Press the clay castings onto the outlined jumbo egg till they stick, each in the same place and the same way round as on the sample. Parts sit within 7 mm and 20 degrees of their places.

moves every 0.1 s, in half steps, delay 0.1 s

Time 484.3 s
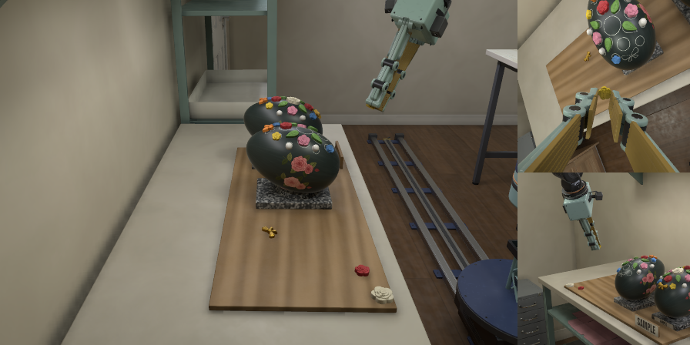C525 R569573503455584470553552567020e684420564

R496504519498502503500
R498506520498502503500
R497506517495502504500
R498504515496502502500
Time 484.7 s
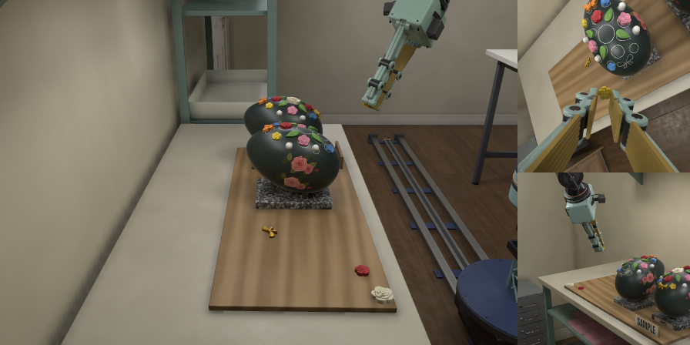C525 R568574507452582469552555565020e684419566

R496506514496502502500
R499508513496502502500
R498506515496502502500
R495504516496502502500
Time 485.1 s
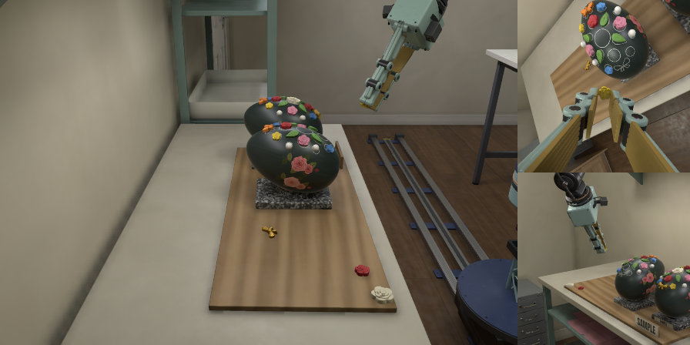C525 R568575510450580468552558562020e683419567

R495506516496502502500
R495508516497502505500
R497510517497502505500
R494512522495504504500
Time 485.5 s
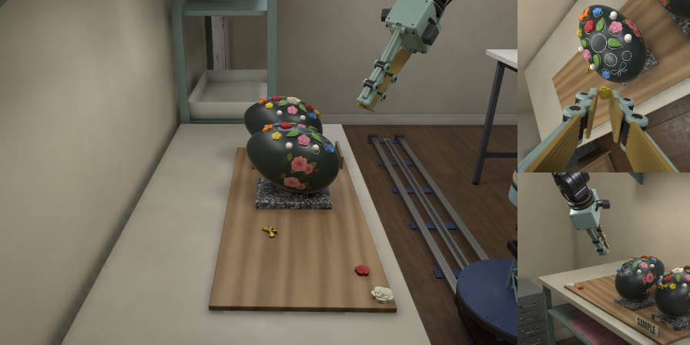C525 R567577514447578466552561560020e682420569

R488518528493504505500
R485522533492504507500
R483524534492504507500
R472542539488506509500
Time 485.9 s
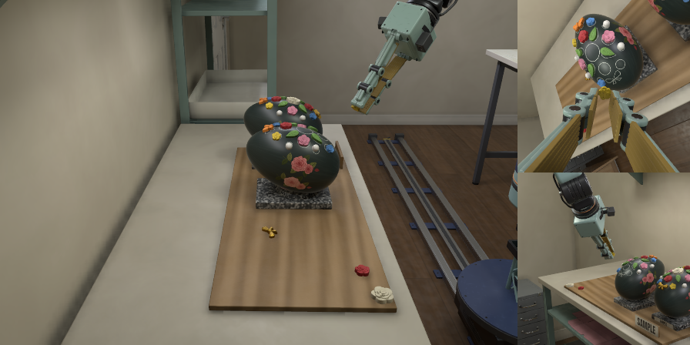C525 R564581521443574463551566555020e676422571

R457564542484508512500
R450572531486508513500
R455560511489506510500
R466540494494504506500
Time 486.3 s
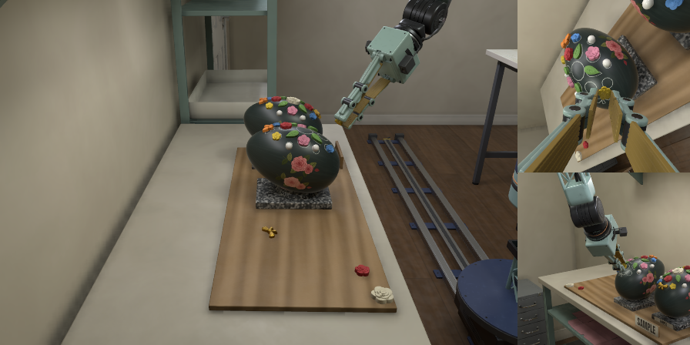C525 R555594527436565458548575545020e658433573

R477528489
R490512489
R496504495
hold
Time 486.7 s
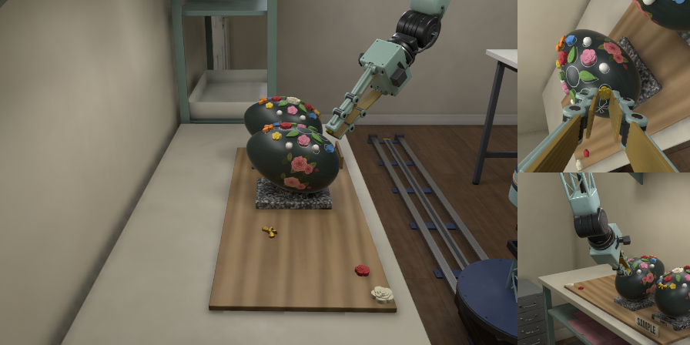C525 R551598525435564459547576544020e653436571

hold
R495504497498502499500
R490508494
R489510491
R494508494
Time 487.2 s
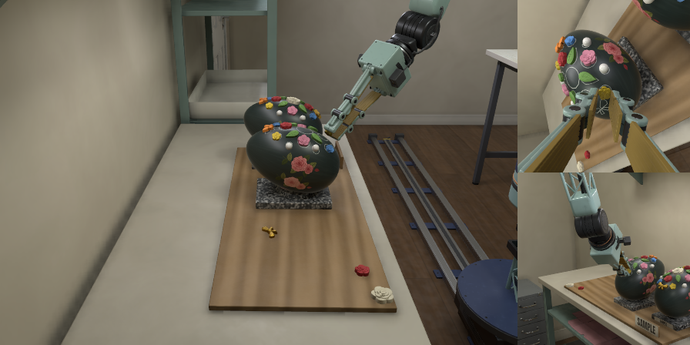C525 R550599524435564459548576543020e651438570

R495504497
R495504497
hold
R498502499
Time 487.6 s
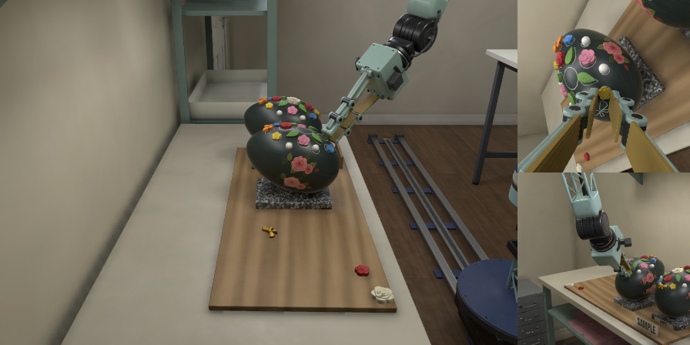C525 R549601523435564459548576543020e650438570

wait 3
R500500500
R500498500500500500510
hold
hold
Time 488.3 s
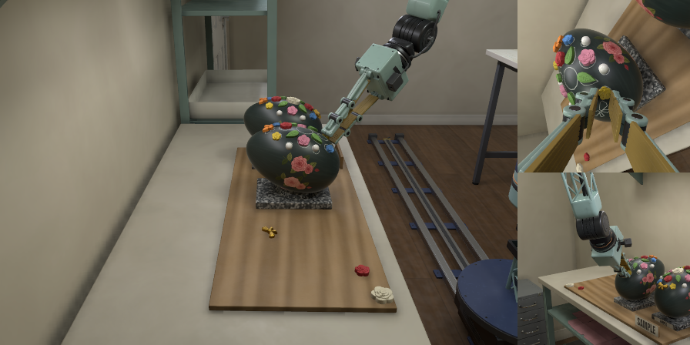C525 R549601523435564459548576543020e650438569

R502500501
hold
R500500500500500500492
hold
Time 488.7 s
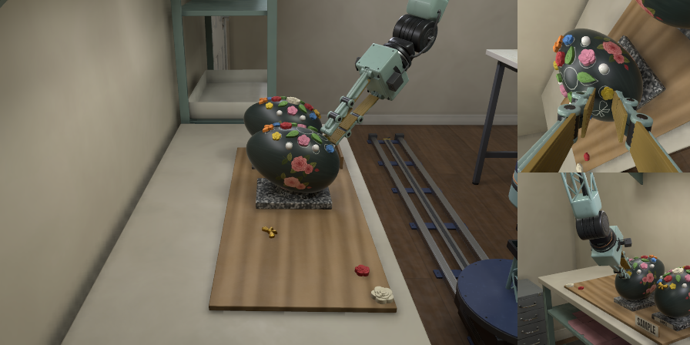C525 R549600523435564459548576543030e650438570

hold
hold
hold
hold
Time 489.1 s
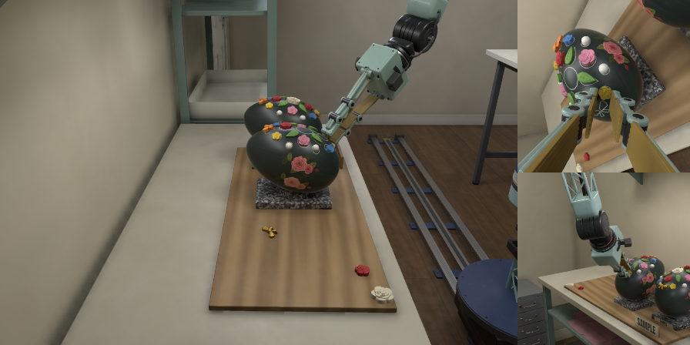C525 R549601523435564459548576543022e650438570

hold
R500498500
hold
R502496501
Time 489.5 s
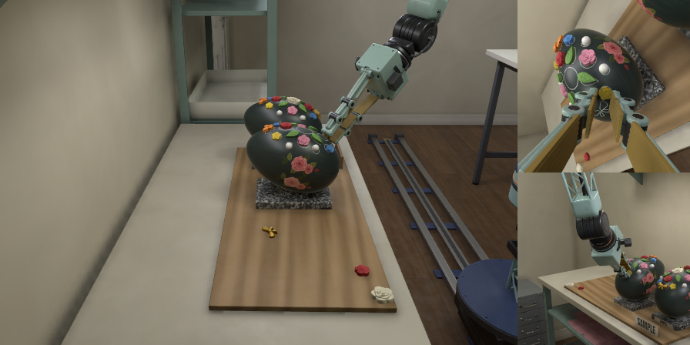C525 R549600523435564459548576543022e650438570

hold
R502498501
hold
hold
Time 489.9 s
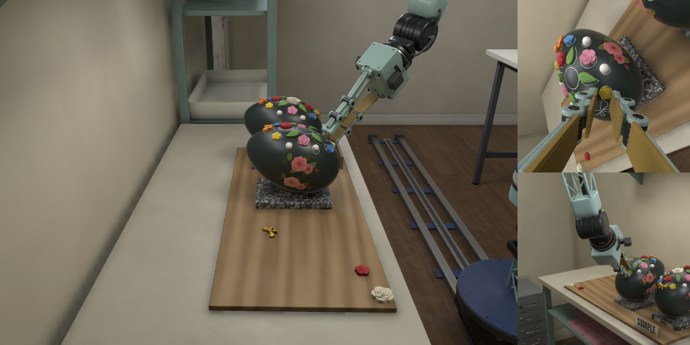C525 R549600524435564459548576543022e651438570

hold
hold
hold
hold
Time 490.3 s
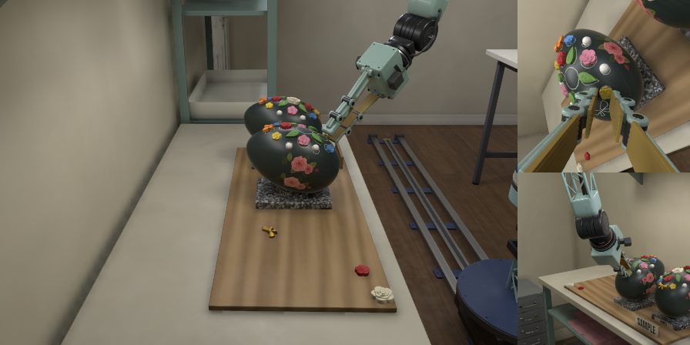C525 R549600524435564459548576543022e651438570

hold
R501500498
hold
R503498499
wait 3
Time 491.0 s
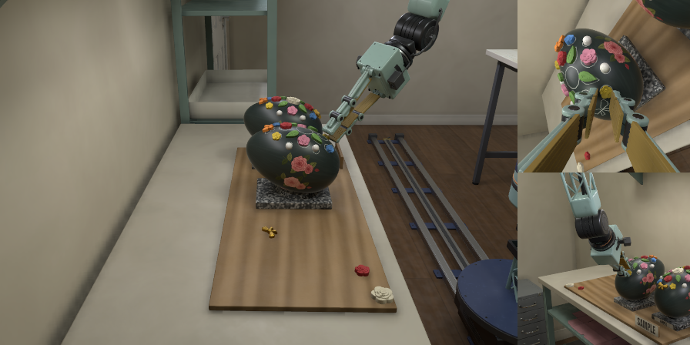C525 R550600523435564459548576543022e651438570

hold
R498498499
R498500499
R498502499
R498502499
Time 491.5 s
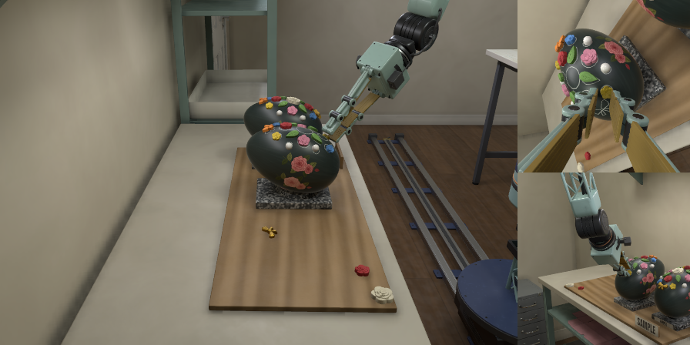C525 R549600523435564459548576543022e651438570

hold
R497500498
hold
hold
R498502499
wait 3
R498500499
R500498500
hold
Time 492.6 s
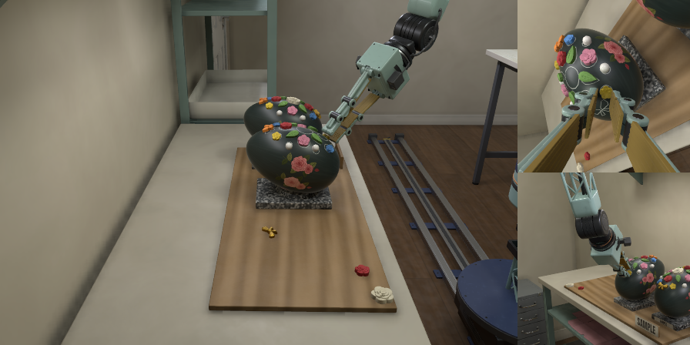C525 R549600523435564459548576543022e651438569

R502498501500500500503
hold
R502500501
R502502501
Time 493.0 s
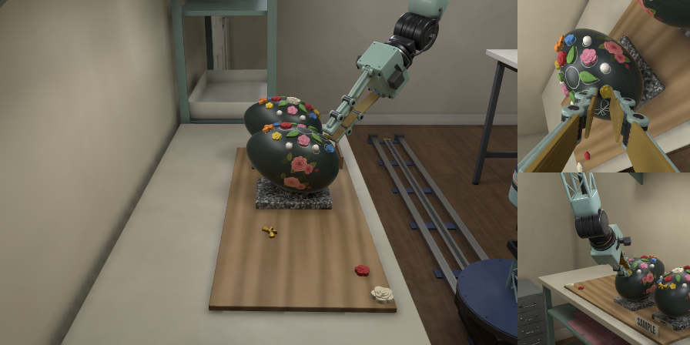C525 R550599523435564459548576543025e652437570

R502502501
hold
hold
R500502500
hold
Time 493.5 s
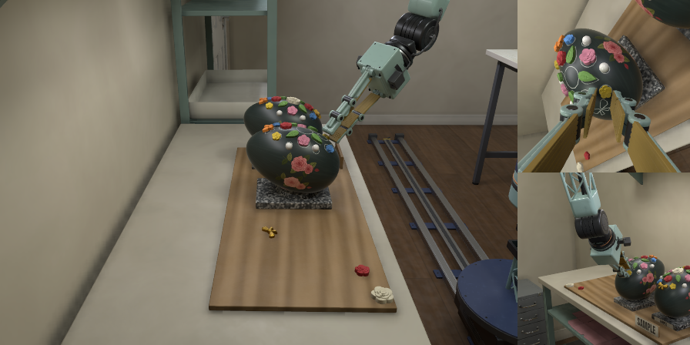C525 R550600524435564459548576543025e651438570

hold
hold
R512488507
R522474510502498501509
R520454493512488503500
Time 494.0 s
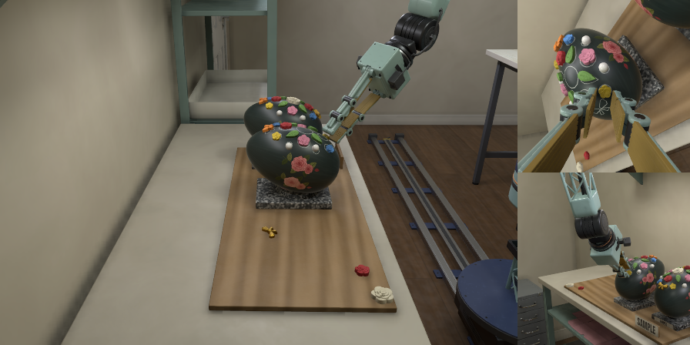C525 R551598524435564459548576543025e654435571

R505448464528478504500
R487454439540466507500
R474464429544460507500
R470480441536466505500
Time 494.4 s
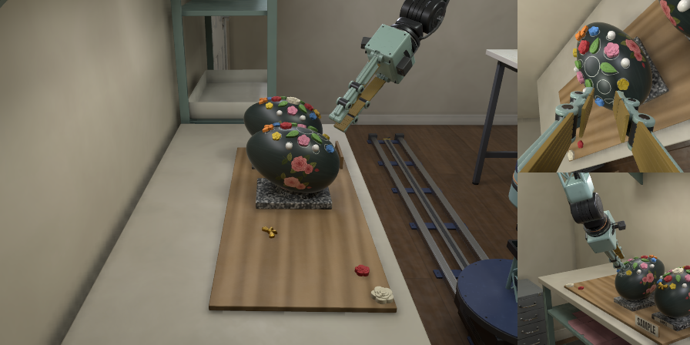C525 R551588516440570461534566567034e663430566

R479486457528472504500
R483490469522476506500
R485494475516480505500
R489496480512484503500
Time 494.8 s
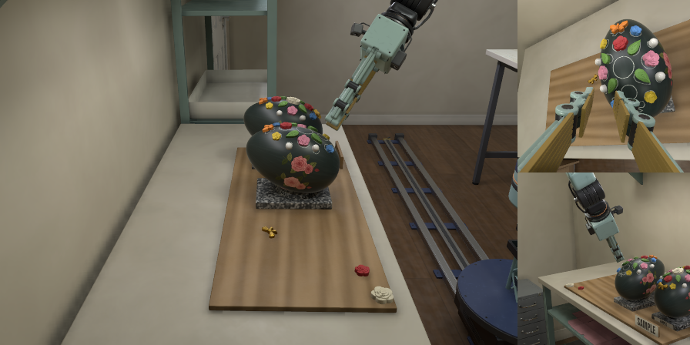C525 R547586507446576465516550585034e664431562

R488496484511486502500
R488496484511488502500
R491496488510488503500
R491496488508488502500
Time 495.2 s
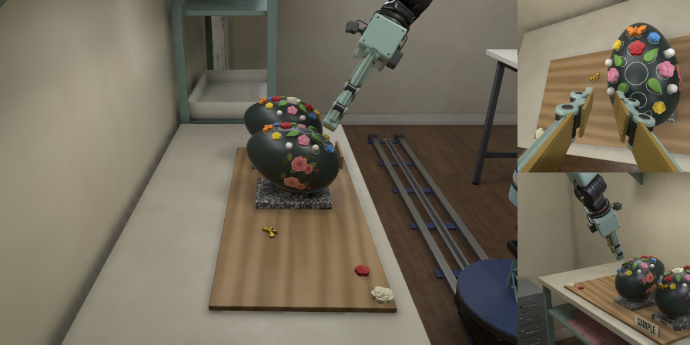C525 R544585503448579467506542591034e662432560

R492498486509490501500
R492498486509490501500
R490498485511488502500
R489498487511486502500
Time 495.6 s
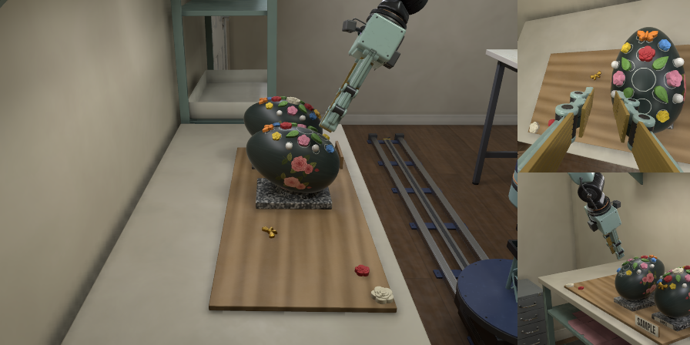C525 R543585500450581468499536593034e661433558

R488500484511486502500
R488500484512484503500
R486502480515480502500
R482502476518474501500
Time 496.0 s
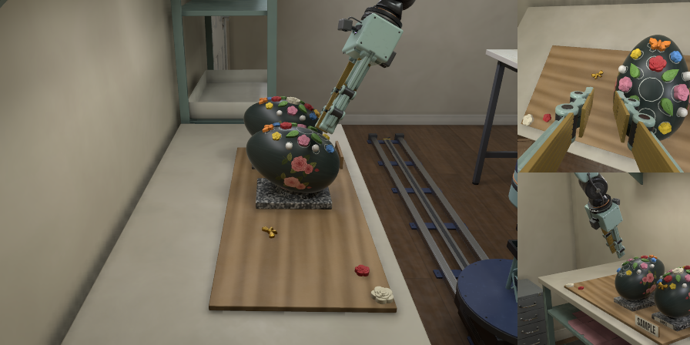C525 R540585497453583470487528595034e659435556

R478504471521470503500
R473508466526462503500
R466514459531452502500
R460518458534446501500
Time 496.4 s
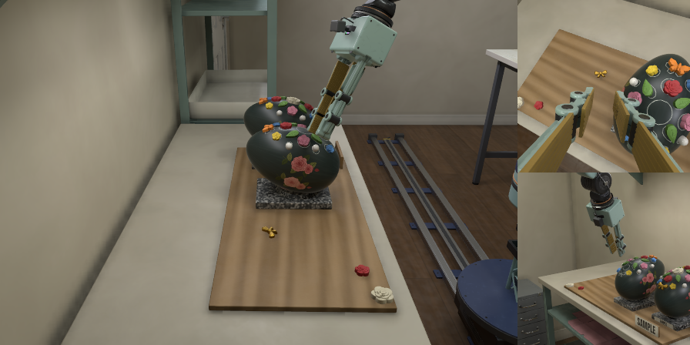C525 R535586491460588474462510592034e653442550

R460522458532442500500
R462526462530442501500
R460532465528442500500
R462536466526440499500
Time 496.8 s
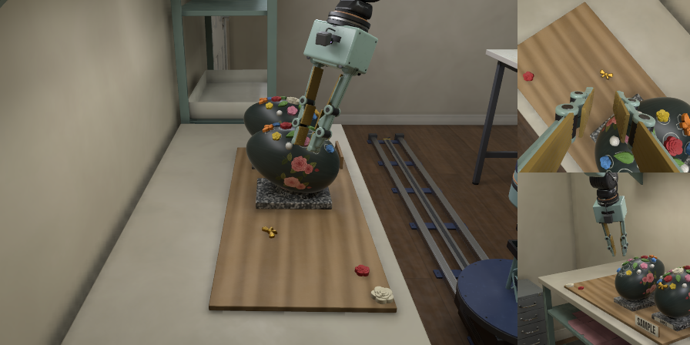C525 R526591482471594481427491567034e641455541

R461540468524440498500
R462546471521440496500
R462550473520438493500
R465556477517438494500
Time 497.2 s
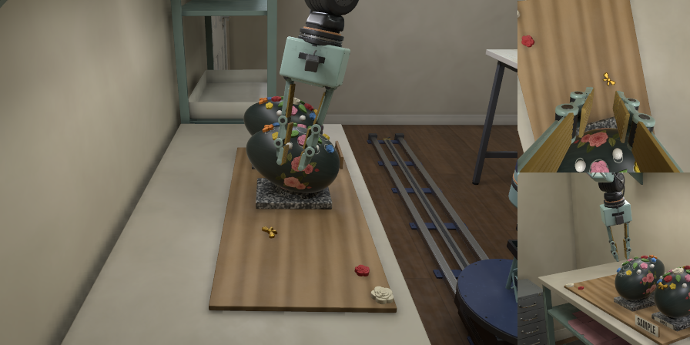C525 R518600476483598489404486525034e628474533

R464562479516438493500
R468568484514440492500
R470574487512444491500
R476574490509450492500
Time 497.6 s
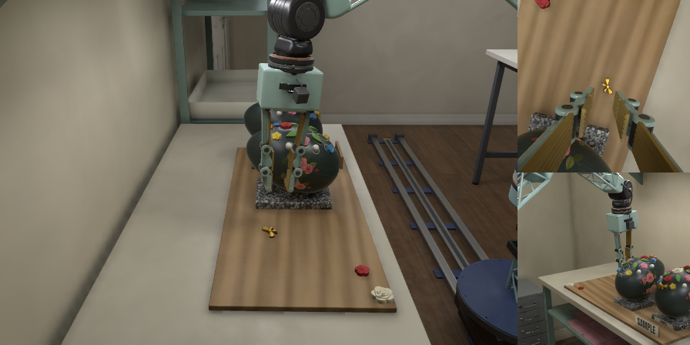C525 R511613472495600496403494478034e615500526

R481572493506460494500
R489564496504472498500
R497544498501486498500
R498526499500496500500
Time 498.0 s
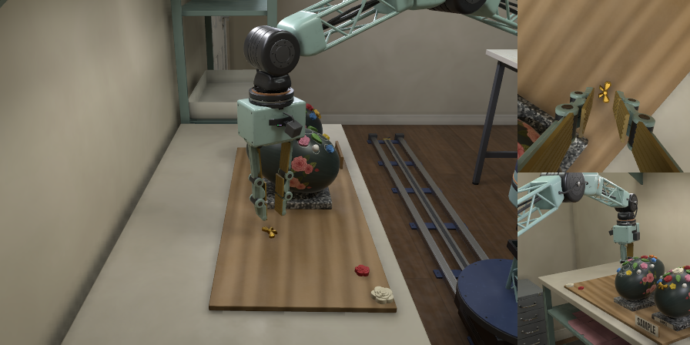C525 R507627471501600500412501452034e610518523

hold
R500502500
hold
hold
